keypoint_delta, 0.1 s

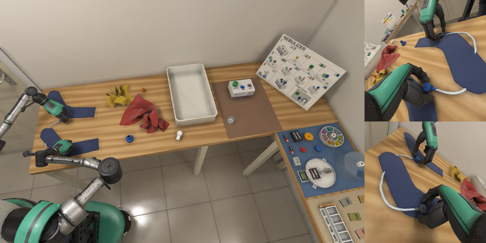R -637 1113 405, -1 100 0, 12 0 99, 35, tips 15 22 124, 24 72 125, 6 72 125, -10 40 66, -21 39 60. L -727 1110 615, -1 100 0, -89 -1 45, 35, tips 15 -22 124, 24 -72 126, 6 -72 125, -10 -40 66, -22 -39 59. Base. Camera 1997, 1 88 48, 100 -1 0

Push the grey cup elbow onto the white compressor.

R500500500500500505499500495t500505500i500496500m500495500l500501500 L500500500505501498495501503t500495500i500506500m500505500r500500500 B500500500
